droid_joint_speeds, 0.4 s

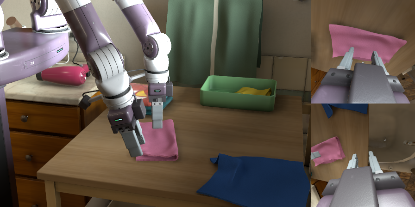R joints 21 44 21 79 33 33 -57, 533 -301 923, 21 23 -95, 17 -96 -20, 35. L joints -26 49 34 55 0 42 45, 502 -25 876, 0 0 -100, 32 -95 0, 56. Torso joints 765. Base. Camera 850 -1221 1383, -26 90 -34, 96 28 -1

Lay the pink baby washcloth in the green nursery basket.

[0.00, 0.00, 0.00, 0.00, 0.00, 0.00, 0.00, 0.63, -0.02, 0.24, -0.04, -0.14, 0.00, -0.05, 0.00, 0.37, 0.000, 0.000, 0.000, 0.000]
